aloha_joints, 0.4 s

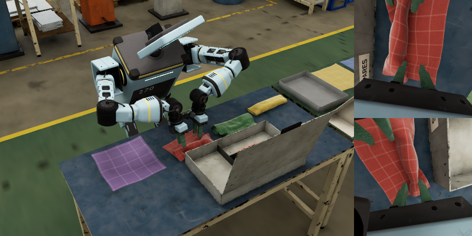R joints 127 27 -98 110 81 -76 -6, 497 -59 59, 21 9 -97, 98 0 21, 28. L joints 138 24 -113 114 91 -65 -4, 457 62 41, 11 -8 -99, -99 1 -11, 33. Torso joints 342. Base. Camera 1678 -792 1272, -68 41 -61, 52 85 -1
[2.403, 0.426, -1.970, 1.984, 1.595, -1.129, -0.064, 0.30, 2.211, 0.472, -1.713, 1.921, 1.405, -1.331, -0.103, 0.26, 0.342, 0.000, 0.000, 0.000]

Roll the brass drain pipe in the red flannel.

[2.406, 0.455, -1.978, 1.992, 1.585, -1.127, -0.082, 0.26, 2.241, 0.516, -1.736, 2.009, 1.401, -1.322, -0.058, 0.17, 0.341, 0.000, 0.000, 0.000]
